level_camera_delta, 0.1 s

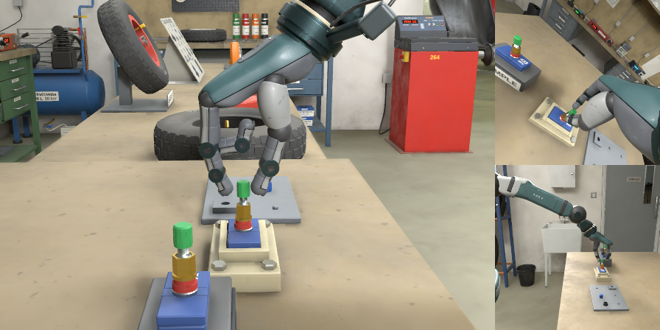R -6 155 510, -1 100 -5, -100 -1 1, 7, tips 16 31 124, 15 62 126, 7 43 68. Camera 240, 0 26 96, 100 1 0

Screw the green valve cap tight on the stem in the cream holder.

R501499497534453507501t500500500i500500500m500499503
